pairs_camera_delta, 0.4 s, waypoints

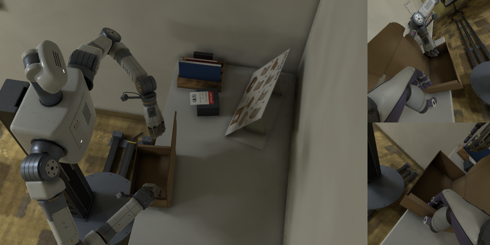R -155 344 1855, 1 67 74, 10 -74 67, 7, tips 15 34 124, 20 56 124, 4 56 123, -12 58 120, -28 56 110. L -141 34 1899, 3 52 85, -26 -82 51, 32, tips 15 -23 124, 21 -70 125, 4 -70 125, -13 -71 122, -27 -73 109. Camera 1793, -3 -52 -85

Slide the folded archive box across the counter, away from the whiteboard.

R: position x=-1 y=+3 z=+2 rotation rx=-0.3 ry=-0.1 rz=+0.2 grip=-7 thumb thumb_x=+4 thumb_y=+29 thumb_z=-13 index index_x=+1 index_y=-13 index_z=-6 middle middle_x=+1 middle_y=-7 middle_z=-3 ring ring_x=+0 ring_y=+0 ring_z=+0 little little_x=+0 little_y=+0 little_z=+0 | L: position x=+1 y=+0 z=+0 rotation rx=+0.2 ry=-0.1 rz=+0.0 grip=+17 thumb thumb_x=+0 thumb_y=+12 thumb_z=+2 index index_x=+1 index_y=-14 index_z=+3 middle middle_x=+1 middle_y=-9 middle_z=+2 ring ring_x=+1 ring_y=+7 ring_z=-3 little little_x=+0 little_y=+4 little_z=-1
